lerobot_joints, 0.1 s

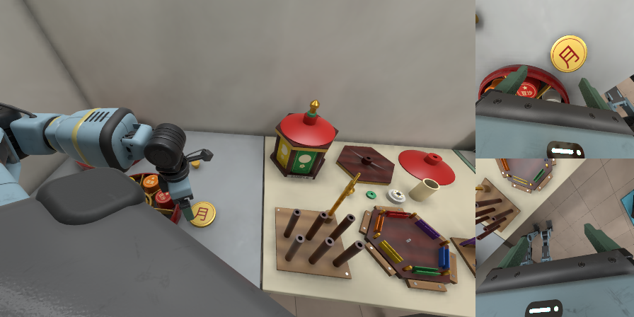R joints 131 64 -85 124 -73 102 -119, 390 -290 282, 1 1 -100, 0 -100 -1, 110. L joints 82 79 -75 136 74 -83 23, 326 332 69, 0 0 -100, -57 -82 0, 102. Torso joints 430. Base. Head 34 46. Camera 168 45 541, 57 39 -72, 56 -83 0
{"right_j1.pos": 130.6, "right_j2.pos": 64.4, "right_j3.pos": -85.1, "right_j4.pos": 123.5, "right_j5.pos": -73.0, "right_j6.pos": 101.9, "right_j7.pos": -118.8, "right_grip.pos": 100, "left_j1.pos": 82.2, "left_j2.pos": 78.8, "left_j3.pos": -75.1, "left_j4.pos": 136.5, "left_j5.pos": 73.8, "left_j6.pos": -83.3, "left_j7.pos": 23.1, "left_grip.pos": 93, "t1.pos": 430.4, "forward.pos": 0.0, "left.pos": 0.0, "turn_left.pos": 0.0, "pan.pos": 34.2, "tilt.pos": 46.1}

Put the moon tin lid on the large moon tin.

{"right_j1.pos": 130.7, "right_j2.pos": 64.4, "right_j3.pos": -85.1, "right_j4.pos": 123.6, "right_j5.pos": -72.9, "right_j6.pos": 101.8, "right_j7.pos": -118.7, "right_grip.pos": 100, "left_j1.pos": 82.4, "left_j2.pos": 72.1, "left_j3.pos": -75.0, "left_j4.pos": 136.0, "left_j5.pos": 71.9, "left_j6.pos": -86.3, "left_j7.pos": 28.5, "left_grip.pos": 93, "t1.pos": 430.4, "forward.pos": 0.1, "left.pos": 0.1, "turn_left.pos": 0.0, "pan.pos": 34.1, "tilt.pos": 46.0}
